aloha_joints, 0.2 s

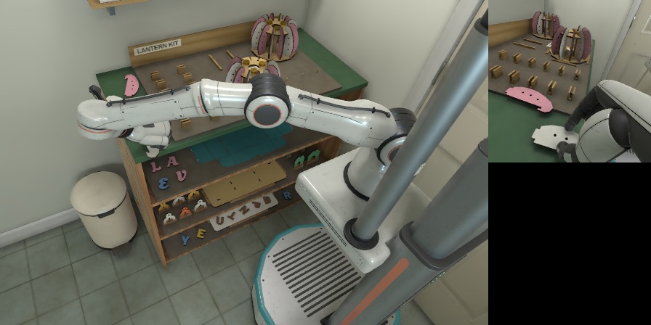R joints -60 69 39 -78 124 121, 548 506 897, 40 -4 -91, -7 -100 1, 10, tips 21 45 176, 22 90 177, 9 63 92, -14 60 82, -31 59 74. Torso joints 530. Base. Camera -261 678 1699, 54 -37 -75, -49 -87 7
[-1.047, 1.197, 0.676, -1.354, 2.163, 2.118, 0.07, 0.021, 0.045, 0.176, 0.022, 0.090, 0.177, 0.009, 0.063, 0.092, -0.014, 0.060, 0.082, -0.031, 0.059, 0.074, 0.530, 0.000, 0.000, 0.000]

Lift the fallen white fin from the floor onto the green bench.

[-1.046, 1.199, 0.679, -1.350, 2.158, 2.122, 0.06, 0.021, 0.046, 0.176, 0.022, 0.088, 0.177, 0.009, 0.063, 0.092, -0.014, 0.060, 0.083, -0.031, 0.059, 0.074, 0.530, 0.000, 0.000, 0.000]
